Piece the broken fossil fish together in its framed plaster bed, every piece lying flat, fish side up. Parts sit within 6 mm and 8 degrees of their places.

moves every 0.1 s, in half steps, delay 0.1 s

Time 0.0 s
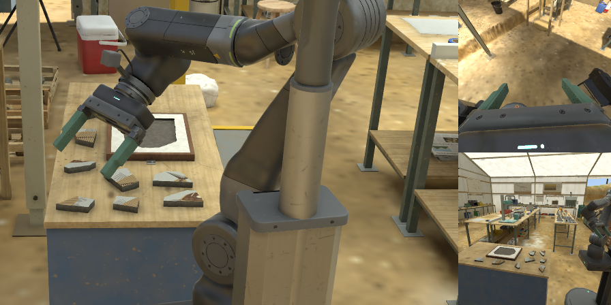C524 R446634537447564445424493565110e541561510

hold
B501498501
B503492504
R501500502 B505484508
B508476512
B511468515
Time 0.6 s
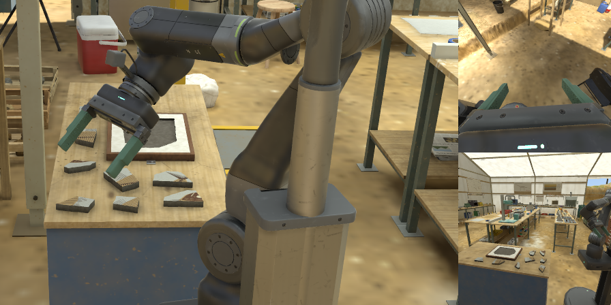C524 R451634539448564444423493563110e547561514

B514461519
B516455522
B518450525
B520445527
B522441529
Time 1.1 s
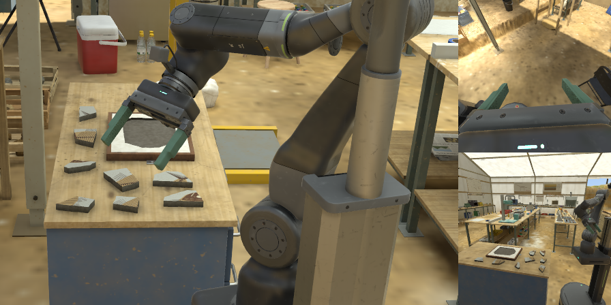C524 R471634549453564439417493556110e569561533

B523438530
B524436532
B524435532
B524434532
B524435532
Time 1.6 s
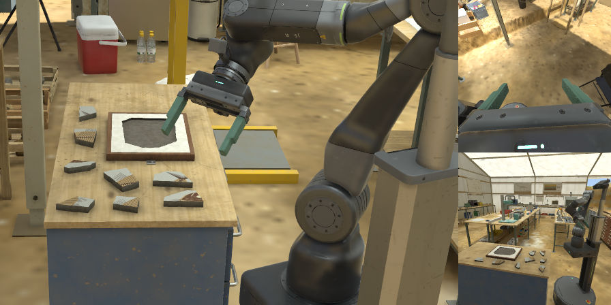C524 R497634567461564434411493546110e596561562

B523437531
B522440530
B521444528
B519448526
B517453523
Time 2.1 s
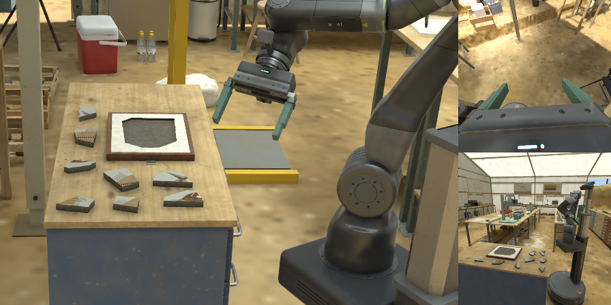C524 R519634585468564430407493536110e617561592

B514459520
B512466516
B509473513
B507481510
B504489506
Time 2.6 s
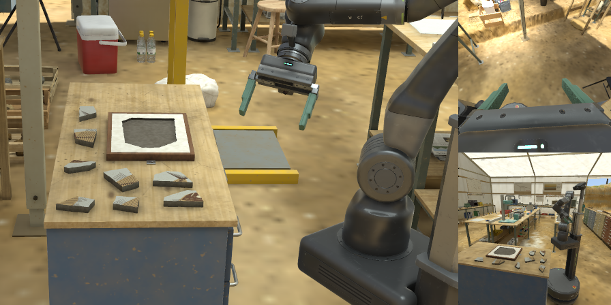C524 R530633596473564428405493530110e627561608

B502496502
B503495504
B508489509
B514482516
B519475522
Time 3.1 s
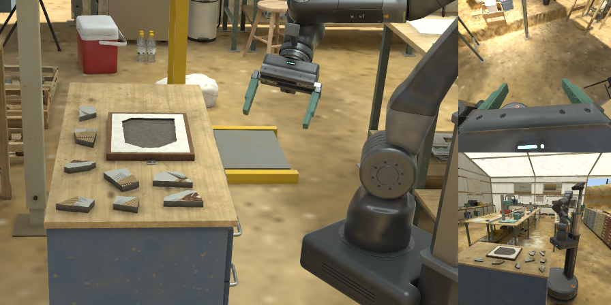C524 R531634599475564428404493527110e629561615

B523468527
B528463532
B532458536
B535454540
B538451544
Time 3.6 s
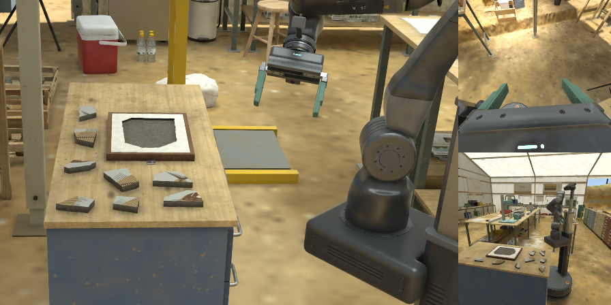C524 R538634616484564425401493515110e633561644

B541449546
B542447547
B543446548
B543445549
B542446548
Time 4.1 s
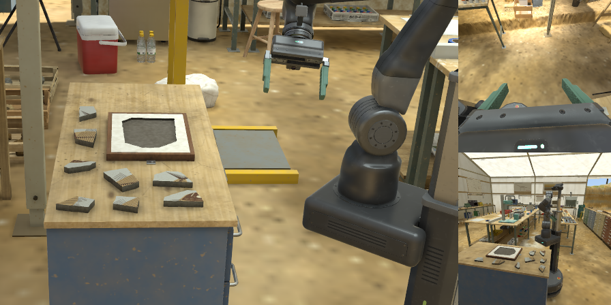C524 R544634641498564423400493497110e632561685

B541448547
B539450545
B536453541
B533457537
B530462534
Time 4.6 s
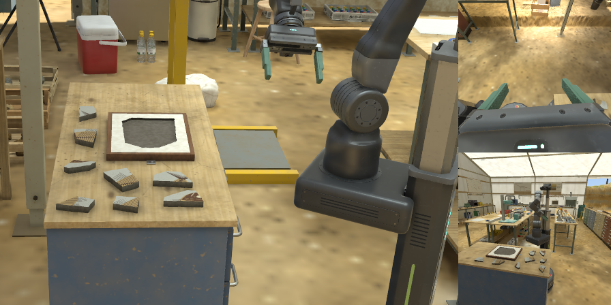C524 R545634664511564424402493481110e625561722

B525467529
B520473524
B515479518
B510486512
B505493506
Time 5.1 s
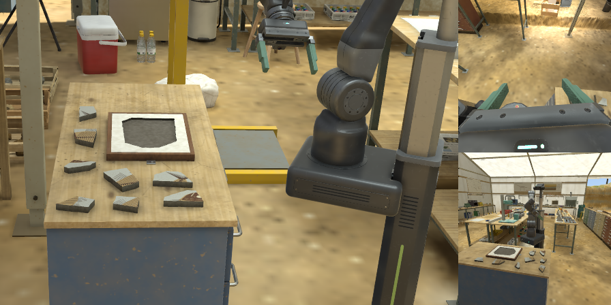C524 R544634676517564425404493472110e619561740

hold
hold
hold
hold
hold
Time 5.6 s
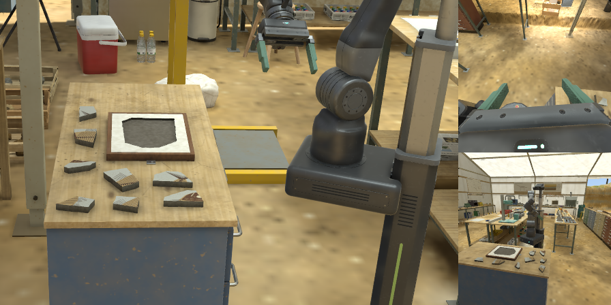C524 R544634676517564425404493472110e619561741

R498504501
R498514501e500514500
R500528500e503530501
R500538500e501540502
R498548501e497540499
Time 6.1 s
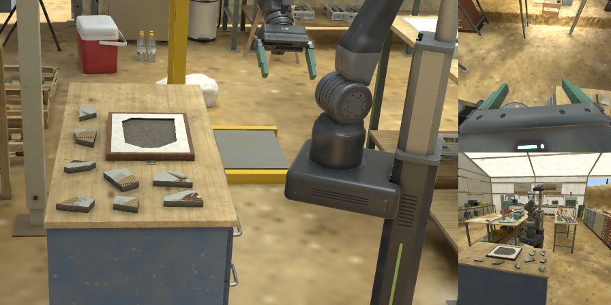C524 R544639676517564425404493472110e618566741

R498552501e495540498
R498544501e497540499
R500538500e500540500
R500538500e501540502
R500540500e500540500
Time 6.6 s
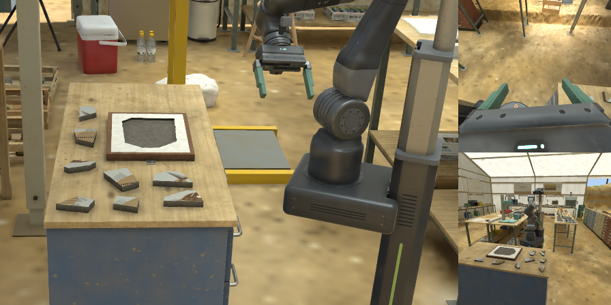C524 R544652676517564425404493472110e618577741

R498540501e500540500
R498540501e500540500
R498538501e503542501
R500540500e503542501
R500540500e502542499
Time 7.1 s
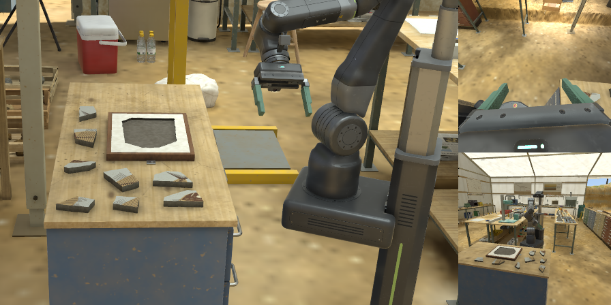C524 R544663676517564425404493472110e618588741

R500534500e503542501
R498522501e507538501
R499510503
hold
hold
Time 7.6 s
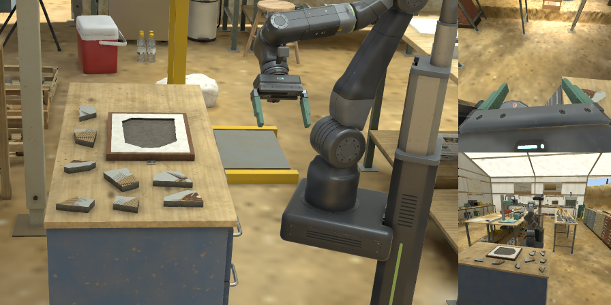C524 R544668676517564425404493472110e619596741

hold
hold
R481490495504496505500
R459480489509490511488
R434488481516486517500
R417500477520482522475
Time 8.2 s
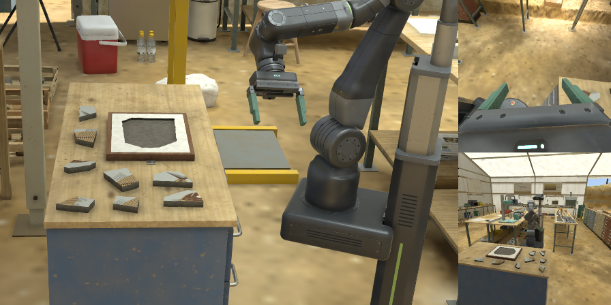C524 R538666674517569429406489467110e611593740

R408508475521480524500
R408512475521480524463
R409514477521480526500
R409516478521480526488
R409518478521480526500
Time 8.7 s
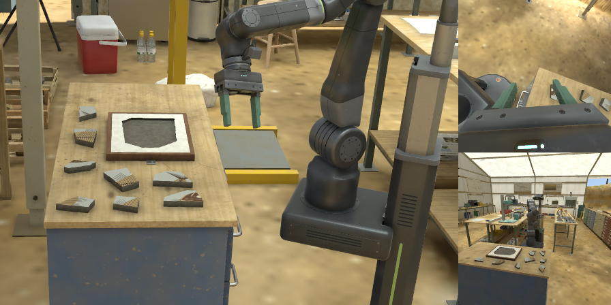C524 R513668668511585448419478446063e588590729

R409518477521480526500
R409520477521480526500
R409522477521480524500
R409524477521480524500
R407526479521480526500
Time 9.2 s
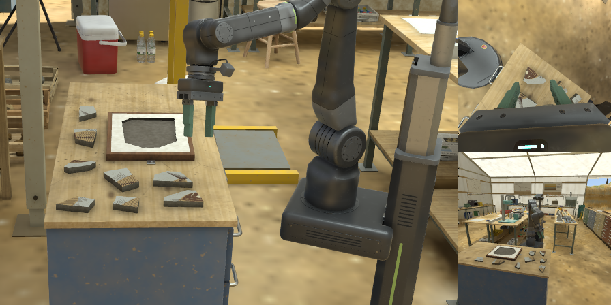C524 R488674661499595467437474427061e568592716

R407528479521480526500
R409530477521480526500
R407532477521480526500
R407534477521480526500
R407536479521480526500
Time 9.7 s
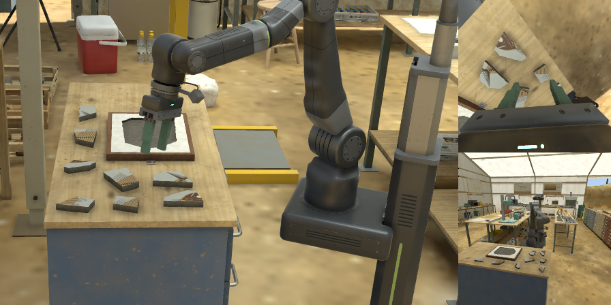C524 R462682654481597486459479411061e550600701

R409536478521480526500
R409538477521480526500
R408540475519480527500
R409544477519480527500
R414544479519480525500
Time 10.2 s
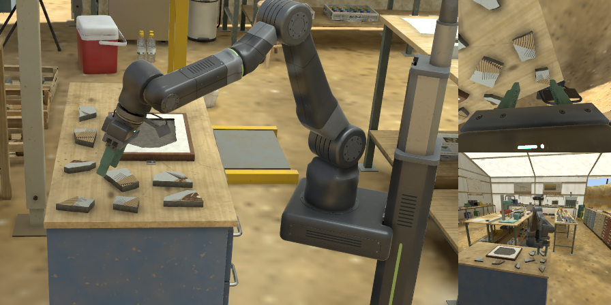C524 R436693647460592499481491402061e535612688

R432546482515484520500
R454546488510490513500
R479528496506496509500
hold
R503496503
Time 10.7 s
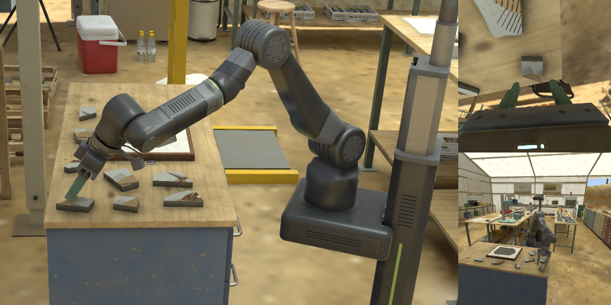C524 R422704644449586505492500400061e527620682

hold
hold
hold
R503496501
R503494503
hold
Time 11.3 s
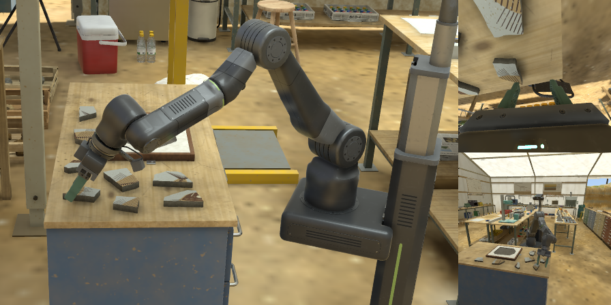C524 R422704644449586504491500400061e528620682

hold
hold
R505488528
R507482555499500498500
R509498565
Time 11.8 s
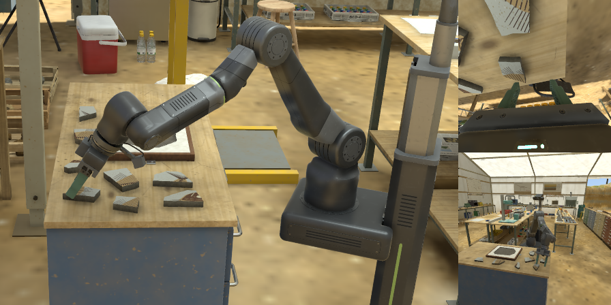C524 R423702650449586504491500400061e529617686

R508522557
R505522535
hold
hold
hold
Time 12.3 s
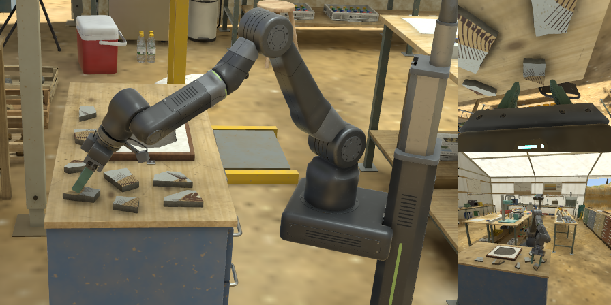C524 R424705657449586504491500400061e529615689

R503506501
R503514501500502500500
R501518502
R501516502
R503512501
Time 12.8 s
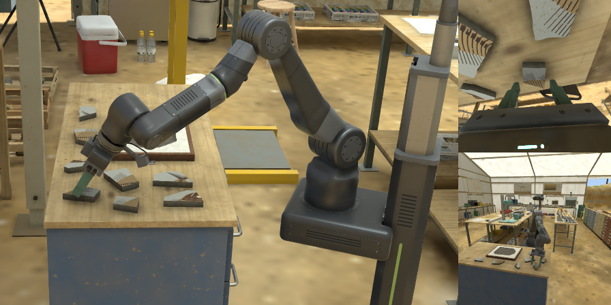C524 R424709657449586505491500400061e528616689

R503508501500500500474
R503504501
hold
R503500501
hold
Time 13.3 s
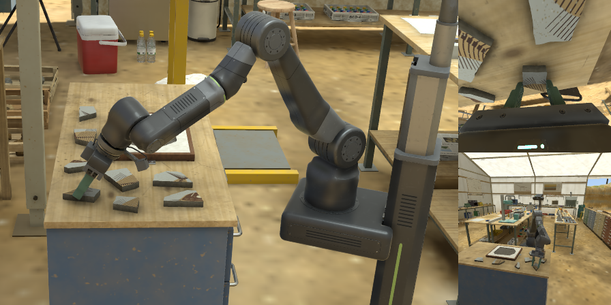C524 R424710657450586505491500400045e527617688

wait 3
R503480501
R504462505
R511454522500498500500
R521460541500496500500
R531466567500492500500
R538472584500492500500
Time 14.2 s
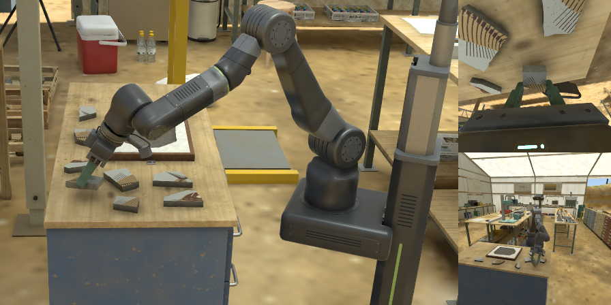C524 R427702663450586504493500400045e534610695

R543478590500492500500
R543482590500490500500
R544484592500490500500
R544486592502490499500
R543488590502492499500
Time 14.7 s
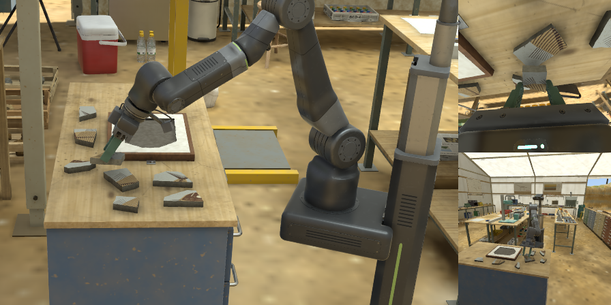C524 R438697688449586499502500400045e546599710

R543492590500492500500
R544494592500490500500
R542496593500490500500
R541498591500492500500
R543502590502492499500
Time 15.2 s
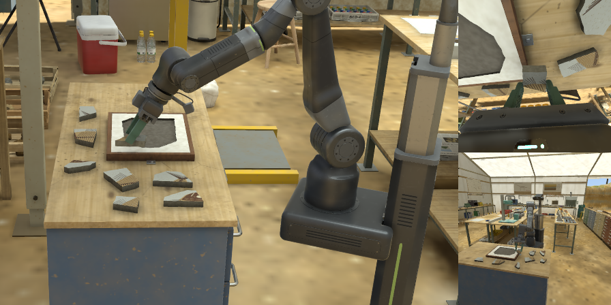C524 R449696713449586494511500401045e557594721

R544504592502490499500
R543508590500490500500
R542510589500492500500
R540514583501492497500
R531520567502492499500
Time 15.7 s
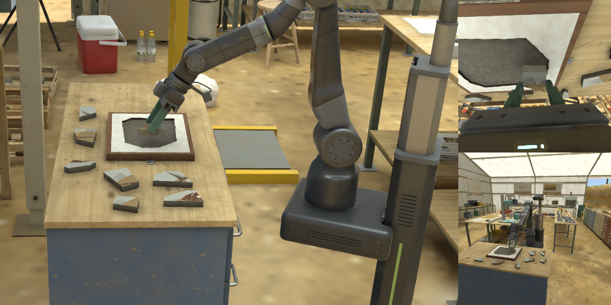C524 R461698737450586490520500402045e563592729

R521524547502494499500
R512516523
R505504507
hold
hold
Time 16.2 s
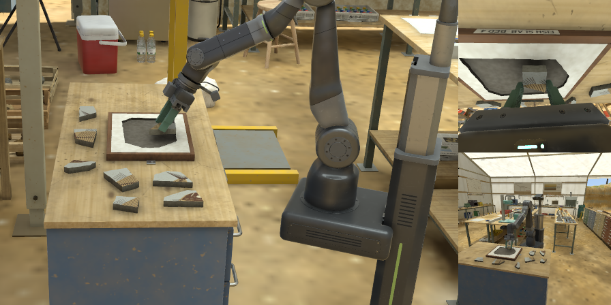C524 R464702746451587488523500403045e562593731

hold
hold
R499500498
hold
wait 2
R503502501
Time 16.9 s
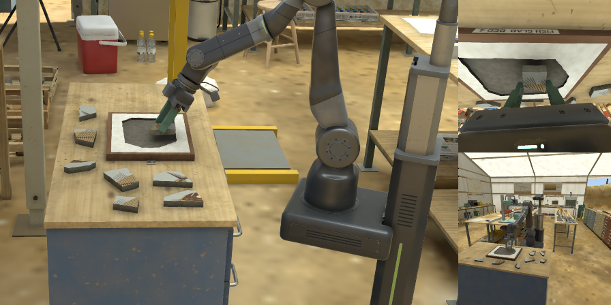C524 R464702746451587489523500403045e562593731

R503508501
R502510499
R502510499
R504514500
R504516500499500503510
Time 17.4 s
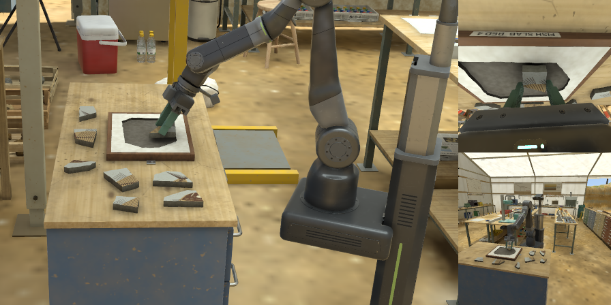C524 R465706746451587489523500403045e560593731

R503510501499500503506
R503502501500500500500
hold
hold
hold
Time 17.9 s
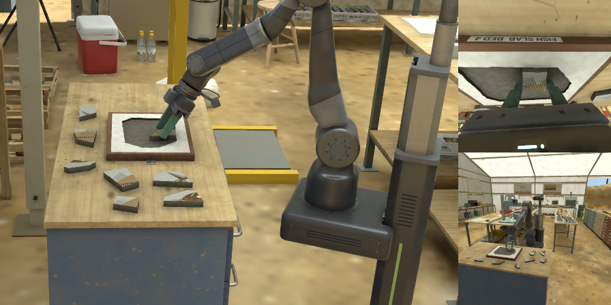C524 R465707746451586488523500403051e559593731

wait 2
R502480499
R498462501500500500508
R485458510500496500500
R467466524500490500517
R443476540500484500500
R425482550500480500514
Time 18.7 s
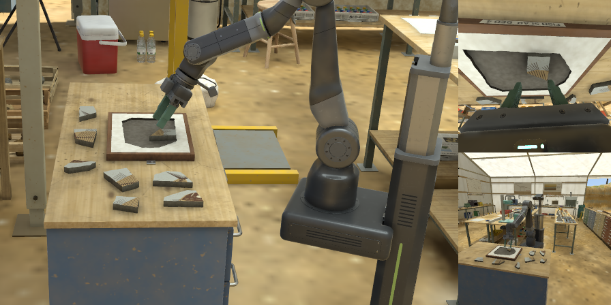C524 R460698749451586486528500404068e557594733

R418488555498480501500
R421492556498480501509
R421494556501478502500
R420498554501478502500
R420502554501480502500
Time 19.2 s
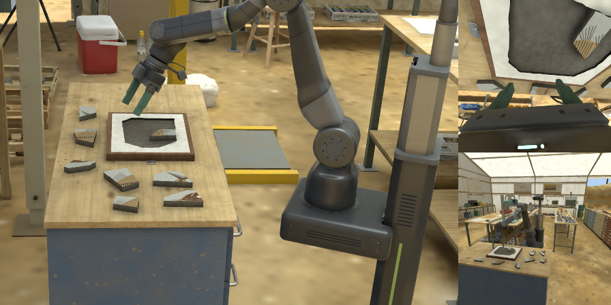C524 R437696765455586476547500412085e536603744

R423506555501480502500
R423508555498480501500
R422512553498480501500
R422516553501480502500
R428520551501480502500
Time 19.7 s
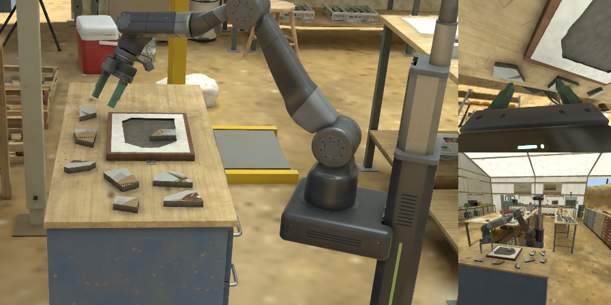C524 R415699780461586467564499423085e514622756

R443526540499484503500
R461530527499490503500
R481516512501496502500
hold
R502496499
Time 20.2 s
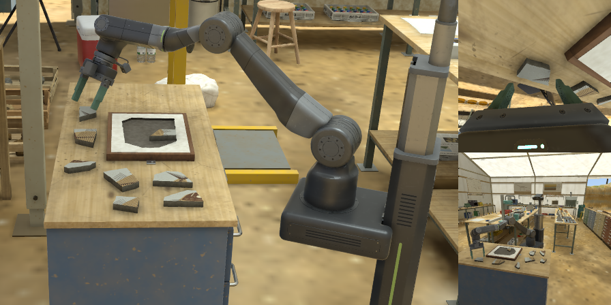C524 R404705788464586463571499430085e504636762

hold
R500502500
R500508500
R502514499
R502518499
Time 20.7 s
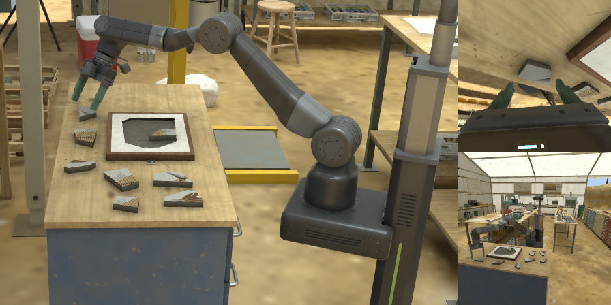C524 R404706788464586463571500430085e504637762

R501516497
R503512497
R504508499501498502474
hold
R500502500500500500500
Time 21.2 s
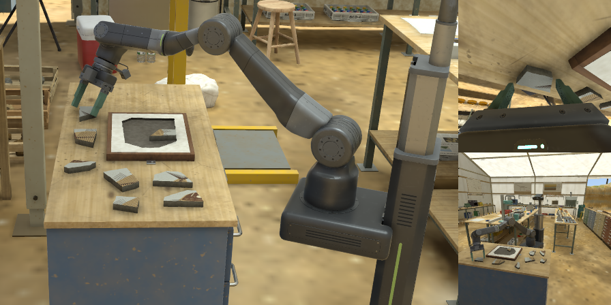C524 R404710788464585463572500430085e503637763

hold
R502500499
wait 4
R502480499
R504462499500502500500
R511454496500508500500
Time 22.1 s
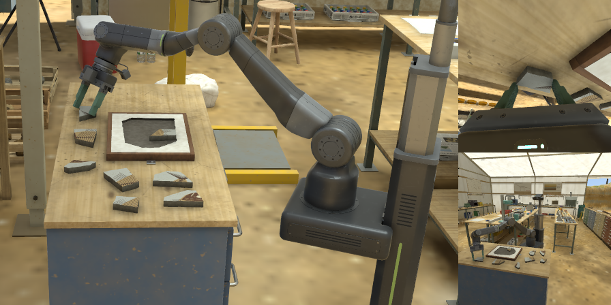C524 R404708788464585463572500430068e504636762

R523464493500516500500
R535470490500528500500
R545474488500536500500
R549478489500538500500
R549482489500538500500
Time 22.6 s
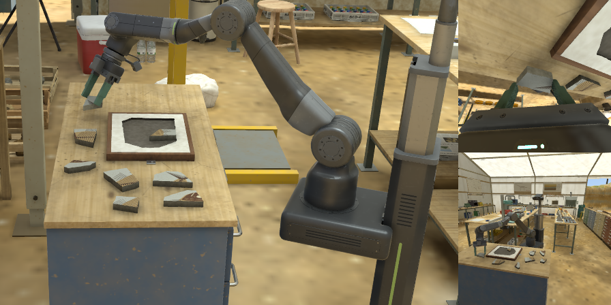C524 R412700786456585472553500415068e516620756

R549484487500538500500
R549484489500538500500
R550486491500538500500
R551488488500538500500
R551490488500538500500
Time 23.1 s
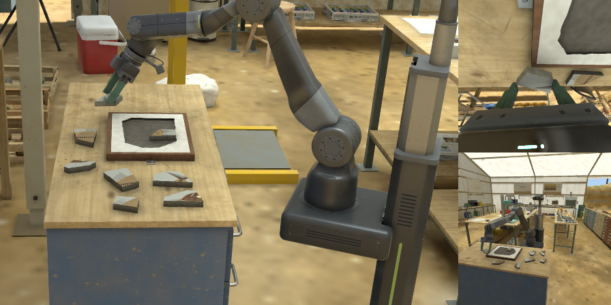C524 R425696783448585490519500402068e531607747

R552492490500538500500
R551494488500538500500
R551496488500540500500
R552498490499540498500
R552498490499538498500
